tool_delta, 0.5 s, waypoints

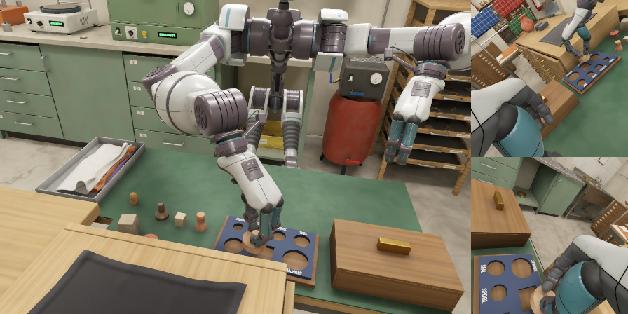R 58 487 504, 0 100 0, 53 0 -85, 7, tips 22 44 152, 30 71 154, 6 72 154. L 390 388 678, 1 100 0, 47 0 88, 49, tips 21 -23 153, 30 -93 155, 6 -93 155. Camera 576, 1 53 85, 100 -3 0

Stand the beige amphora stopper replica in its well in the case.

R546539504500500524493t501509497i500494498m500496498 L500500500500500500501t500500500i500500500m500500500
